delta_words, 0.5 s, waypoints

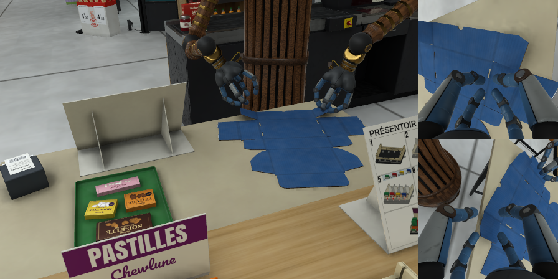R 134 654 1541, 59 81 -9, -15 0 -99, 72, tips 0 -45 179, 46 0 179, 0 46 179, -46 0 179. L 449 664 1419, -35 93 5, 53 15 83, 31, tips 0 27 175, 23 0 174, 0 -24 174, -24 0 174. Base. Camera 735, -2 49 87, 100 5 0

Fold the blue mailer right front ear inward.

R right 0 open 1t500500500i500500500m500500500r501500500 L left 59 down 23 near 47 tipnear 6 cw 10 tipright 12 open 15t500506503i510500505m500491505r491500505 B500500500
